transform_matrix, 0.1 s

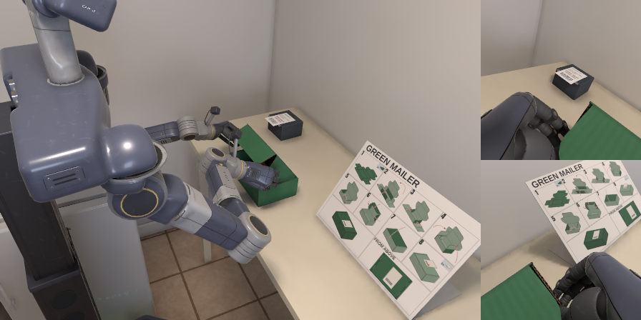R 564 11 129, 70 38 -61, 48 -88 1, 2, tips 15 38 124, 21 57 126, 4 54 126, -12 54 121, -28 49 109. L 579 230 131, 66 -46 -60, -58 -82 -1, 1, tips 16 -37 123, 23 -56 126, 3 -50 125, -12 -49 121, -27 -49 109. Base. Camera -25 -754 881, 42 69 -59, 86 -51 2
right matrix: 0.528 0.480 0.701 0.564 0.300 -0.877 0.375 0.011 0.795 0.012 -0.607 0.129; gripper: 0.002; thumb: 0.015 0.038 0.124; index: 0.021 0.057 0.126; middle: 0.004 0.054 0.126; ring: -0.012 0.054 0.121; little: -0.028 0.049 0.109
left matrix: 0.486 -0.577 0.657 0.579 -0.351 -0.817 -0.457 0.230 0.800 -0.009 -0.599 0.131; gripper: 0.001; thumb: 0.016 -0.037 0.123; index: 0.023 -0.056 0.126; middle: 0.003 -0.050 0.125; ring: -0.012 -0.049 0.121; little: -0.027 -0.049 0.109
base: 0.000 0.000 0.000

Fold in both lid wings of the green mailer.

right matrix: 0.531 0.510 0.677 0.561 0.311 -0.860 0.404 0.009 0.788 -0.004 -0.616 0.119; gripper: 0.000; thumb: 0.015 0.055 0.118; index: 0.021 0.043 0.120; middle: 0.005 0.045 0.122; little: -0.028 0.050 0.109
left matrix: 0.494 -0.604 0.625 0.577 -0.371 -0.797 -0.477 0.232 0.786 0.004 -0.618 0.119; gripper: 0.000; thumb: 0.015 -0.054 0.117; index: 0.020 -0.040 0.120; middle: 0.004 -0.048 0.123; little: -0.027 -0.050 0.109
